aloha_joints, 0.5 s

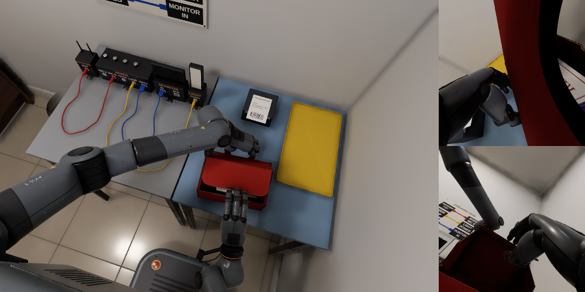R joints -28 28 -41 107 33 58 -30, 405 -139 184, 97 19 -14, 14 2 99, 25, tips 17 26 123, 25 67 125, 6 69 125, -14 67 121. L joints 51 6 -58 56 66 -49 -36, 587 -124 77, 3 1 -100, -19 98 0, 60, tips 17 -8 124, 27 -85 125, 6 -85 125, -16 -85 121. Torso joints 772. Base. Camera 196 -134 950, 41 9 -91, 30 -95 4
[0.891, 0.111, -1.004, 0.982, 1.158, -0.847, -0.630, 0.63, 0.017, -0.008, 0.124, 0.027, -0.085, 0.125, 0.006, -0.085, 0.125, -0.016, -0.085, 0.121, -0.487, 0.496, -0.715, 1.865, 0.569, 1.018, -0.532, 0.26, 0.017, 0.026, 0.123, 0.025, 0.067, 0.125, 0.006, 0.069, 0.125, -0.014, 0.067, 0.121, 0.772, 0.000, 0.000, 0.000]

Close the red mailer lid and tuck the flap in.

[0.884, 0.119, -1.007, 0.998, 1.146, -0.843, -0.619, 0.62, 0.018, -0.009, 0.124, 0.027, -0.085, 0.124, 0.006, -0.085, 0.125, -0.016, -0.085, 0.121, -0.568, 0.527, -0.700, 1.976, 0.584, 0.935, -0.545, 0.26, 0.017, 0.025, 0.124, 0.025, 0.068, 0.125, 0.006, 0.068, 0.125, -0.015, 0.068, 0.121, 0.772, 0.000, 0.000, 0.000]
